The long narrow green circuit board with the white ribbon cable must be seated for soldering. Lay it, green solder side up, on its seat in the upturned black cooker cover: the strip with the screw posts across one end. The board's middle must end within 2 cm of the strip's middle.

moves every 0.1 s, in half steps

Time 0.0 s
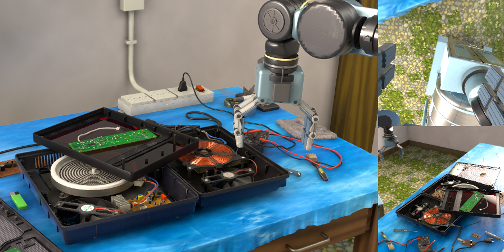C522 R549624535499600500600501499120

R501498497
R494500502500502500500
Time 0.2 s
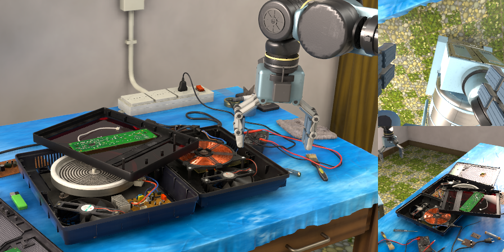C522 R549624535499600500600501499120

R485502512500504500500
R468506532500508500500
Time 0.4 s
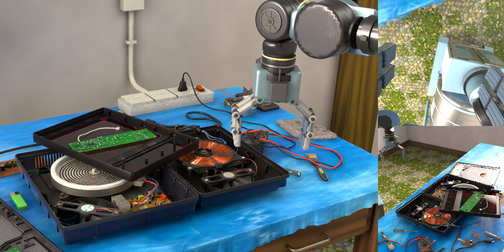C522 R547624538499600500600501497120

R450512552500514500500
R437516568500520500500
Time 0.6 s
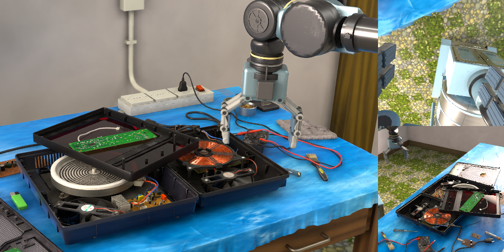C522 R541626544499600500600501491120

R427518576502522499500
R422518580502522499500
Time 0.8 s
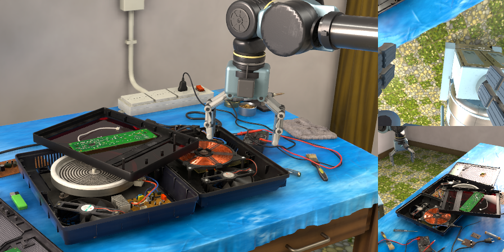C522 R533628553500600500598500483120

R421518583500524500500
R422520585501524502500
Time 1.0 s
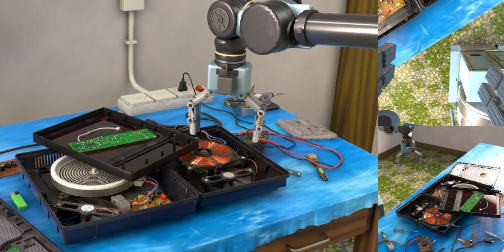C522 R525630562500600499596500474120

R422520585503524501500
R423518582502522499500
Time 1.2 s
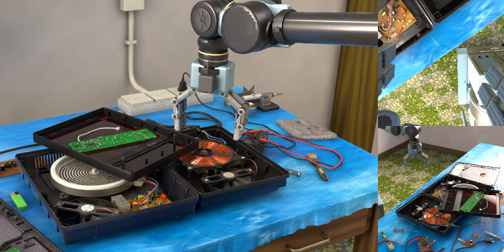C522 R517632571500600500594500466120

R421518583500522500500
R421520583501522502500
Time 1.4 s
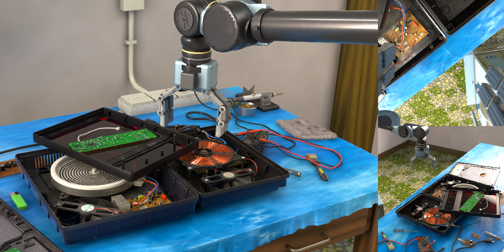C522 R508634580500600499591500458120

R422520585503524501462
R423518582503524501500
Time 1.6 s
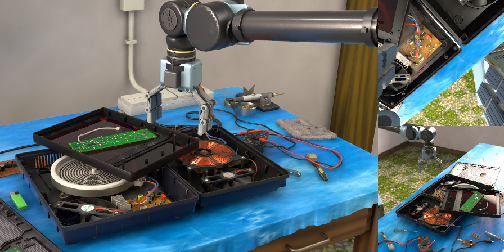C522 R500637589500600500587500450114

R421520583503526501500
R423522582503528501500
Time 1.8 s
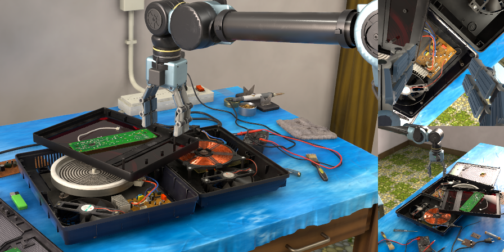C522 R492639598500600500581500442082

R423522582500532500500
R426522579500534500500
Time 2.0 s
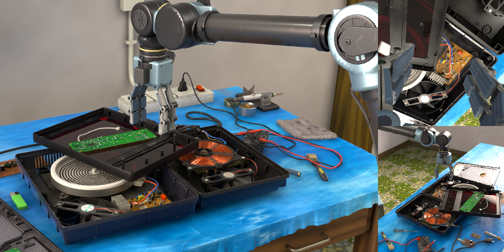C522 R484642606500600499574499433082

R427524576503532501500
R429526576503526501500
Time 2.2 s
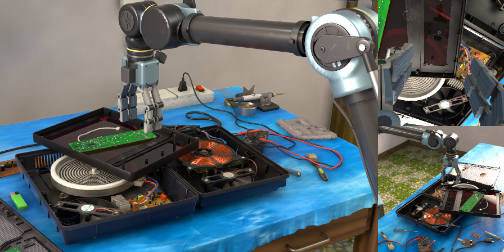C522 R477644615500600500566500425082

R426528579503516501500
R426534579501512502500
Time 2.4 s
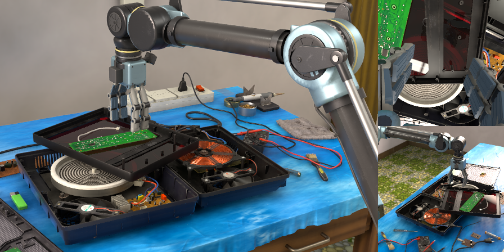C522 R469648623500600500562499421082

R429536576501510502500
R440534565503510501500
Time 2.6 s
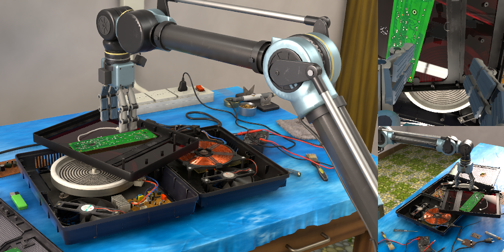C522 R462652631500600499559499419082

R452530552503510501500
R465524536503508501500
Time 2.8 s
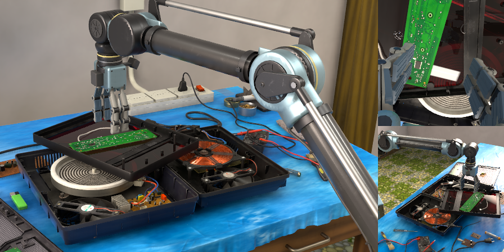C522 R457655636500600500555500417082

R479516523501506502500
R488506509
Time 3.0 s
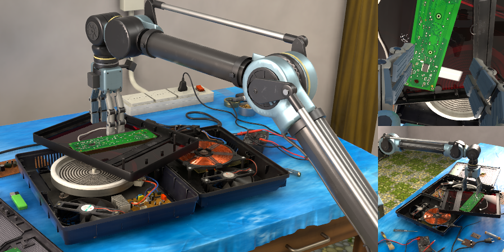C522 R455657638500600500554500416082

hold
hold
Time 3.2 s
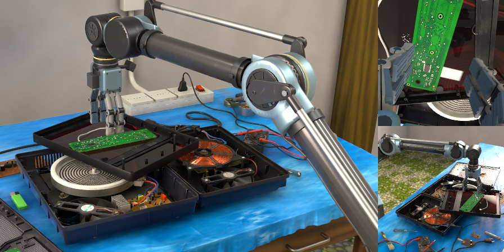C522 R455657639500600500554500416082

hold
hold
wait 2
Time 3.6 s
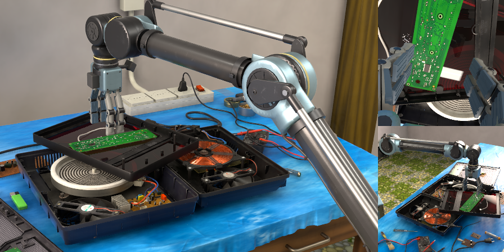C522 R455657639499600500554500416082

R500494496
hold
